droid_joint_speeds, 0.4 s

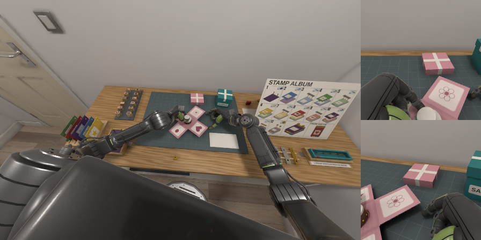R joints 31 16 -35 77 63 -52 12, 529 -2 29, -22 61 -76, 94 34 0, 58, tips 15 -3 124, 16 97 125, 6 44 74, -10 40 66, -22 40 59. L joints 15 38 -40 117 7 -59 94, 482 126 64, 28 -56 -78, -89 -45 0, 14, tips 16 -26 124, 15 -66 125, 7 -45 64, -10 -42 57, -22 -42 52. Torso joints 456. Base. Head 19 55. Camera 91 24 614, 54 19 -82, 33 -95 0

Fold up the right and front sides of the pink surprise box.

[-0.03, -0.06, -0.04, 0.01, -0.09, 0.05, 0.06, 0.40, 0.000, 0.000, 0.000, 0.000, 0.000, 0.000, 0.000, 0.000, 0.000, 0.000, 0.000, 0.000, 0.000, 0.000, 0.000, -0.01, 0.00, 0.00, -0.02, -0.01, 0.02, 0.00, 1.00, 0.000, 0.000, 0.000, 0.000, 0.000, 0.000, 0.000, 0.000, 0.000, 0.000, 0.000, 0.000, 0.000, 0.000, 0.000, 0.000, 0.000, 0.000, 0.000, 0.00, 0.00]
